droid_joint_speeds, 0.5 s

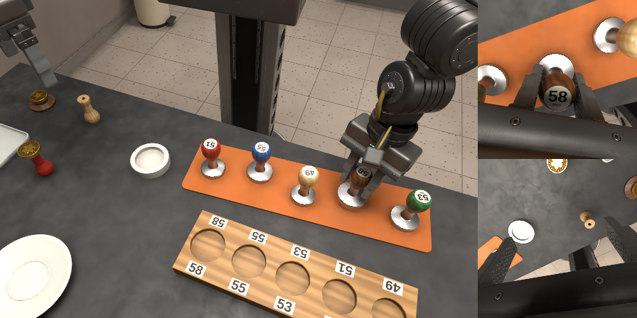R joints 141 14 -139 101 -49 42 -167, 526 -188 241, 0 0 -100, -38 -93 0, 110. L joints 116 59 -123 122 -65 0 120, 462 375 63, 15 -9 -98, -50 -87 0, 37. Torso joints 691. Camera 845 276 576, -57 -19 -80, -31 95 0

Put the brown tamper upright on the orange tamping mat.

[0.00, 0.00, 0.00, 0.00, 0.00, 0.00, 0.00, 0.00, -0.04, 0.00, 0.00, -0.01, 0.02, -0.03, -0.01, 0.35, 0.000]
